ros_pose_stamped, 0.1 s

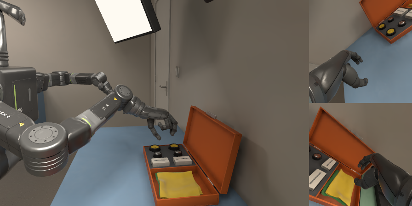R 623 -125 998, 34 0 -94, 94 1 34, 37, tips 15 21 124, 24 73 125, 7 72 125, -10 40 66, -21 39 60. L 429 382 972, 0 0 -100, -100 -1 0, 57, tips 15 -11 124, 24 -83 126, 7 -83 125, -10 -40 66, -22 -39 60. Base. Camera 478 -867 1267, 14 97 -19, 99 -14 0
right_pose: {position: {x: 0.6233, y: -0.1251, z: 0.9980}, orientation: {x: 0.691, y: 0.701, z: 0.124, w: 0.122}}
right_gripper: {position: 0.0368}
right_thumb: {thumb_x: 0.0149, thumb_y: 0.0209, thumb_z: 0.1244}
right_index: {index_x: 0.0235, index_y: 0.0731, index_z: 0.1249}
right_middle: {middle_x: 0.0066, middle_y: 0.0724, middle_z: 0.1254}
right_ring: {ring_x: -0.0100, ring_y: 0.0400, ring_z: 0.0664}
right_little: {little_x: -0.0213, little_y: 0.0390, little_z: 0.0595}
left_pose: {position: {x: 0.4292, y: 0.3819, z: 0.9724}, orientation: {x: -0.709, y: 0.705, z: 0.000, w: 0.001}}
left_gripper: {position: 0.0574}
left_thumb: {thumb_x: 0.0149, thumb_y: -0.0108, thumb_z: 0.1240}
left_index: {index_x: 0.0238, index_y: -0.0831, index_z: 0.1255}
left_middle: {middle_x: 0.0066, middle_y: -0.0833, middle_z: 0.1253}
left_ring: {ring_x: -0.0100, ring_y: -0.0402, ring_z: 0.0659}
left_little: {little_x: -0.0215, little_y: -0.0391, little_z: 0.0595}
base: {forward: 0.0000, left: 0.0000, turn_left: 0.000}

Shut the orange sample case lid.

right_pose: {position: {x: 0.6218, y: -0.1271, z: 0.9987}, orientation: {x: 0.691, y: 0.701, z: 0.125, w: 0.122}}
right_gripper: {position: 0.0371}
right_thumb: {thumb_x: 0.0151, thumb_y: 0.0211, thumb_z: 0.1243}
right_index: {index_x: 0.0235, index_y: 0.0732, index_z: 0.1249}
right_middle: {middle_x: 0.0066, middle_y: 0.0725, middle_z: 0.1253}
right_ring: {ring_x: -0.0100, ring_y: 0.0399, ring_z: 0.0664}
right_little: {little_x: -0.0210, little_y: 0.0390, little_z: 0.0595}
left_pose: {position: {x: 0.4278, y: 0.3800, z: 0.9738}, orientation: {x: -0.710, y: 0.705, z: 0.000, w: 0.003}}
left_thumb: {thumb_x: 0.0149, thumb_y: -0.0109, thumb_z: 0.1240}
left_index: {index_x: 0.0238, index_y: -0.0832, index_z: 0.1255}
left_middle: {middle_x: 0.0066, middle_y: -0.0834, middle_z: 0.1252}
left_ring: {ring_x: -0.0100, ring_y: -0.0402, ring_z: 0.0658}
left_little: {little_x: -0.0212, little_y: -0.0391, little_z: 0.0592}
base: {forward: 0.0029, left: 0.0053, turn_left: 0.000}
